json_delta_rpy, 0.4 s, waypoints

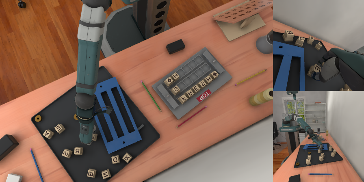R 508 627 789, -1 7 -100, 65 76 4, 12, tips 14 27 125, 15 66 125, 6 44 73. Base. Camera 357 768 1849, -10 -22 -97, -90 44 0

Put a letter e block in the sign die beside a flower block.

{"arm": {"position": {"x": 1.8, "y": -0.9, "z": -2.0}, "rotation": {"roll": 14.9, "pitch": 16.1, "yaw": -22.3}, "grip": 0.11, "thumb": {"thumb_x": 0.5, "thumb_y": 2.0, "thumb_z": 0.2}, "index": {"index_x": -0.1, "index_y": -1.5, "index_z": 0.3}, "middle": {"middle_x": -0.1, "middle_y": -0.1, "middle_z": -0.2}}, "base": {"forward": 0.1, "left": 0.0, "turn_left": 0.0}}
